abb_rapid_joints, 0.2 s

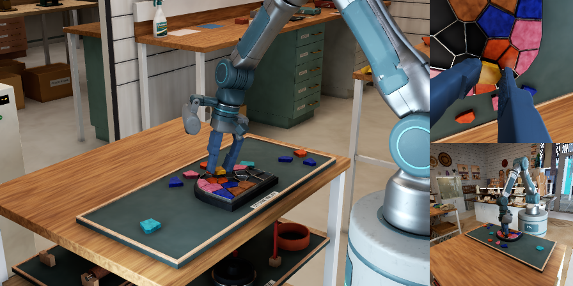R joints 25 30 112 22 32 7, 542 -182 947, 18 14 -97, 75 62 23, 29. Torso joints 211. Base. Camera 134 1071 1516, 29 -89 -35, -95 -30 -1
MoveAbsJ [24.5,30.5,112.2,22.4,32.2,7.1], vmax, fine, tool0;
g_MoveTo 29.0;
Set_torso [210.5];
Set_base [0.0,0.0,0.0];

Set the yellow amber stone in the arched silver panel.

MoveAbsJ [24.6,31.1,112.4,22.8,31.5,6.5], vmax, fine, tool0;
g_MoveTo 18.5;
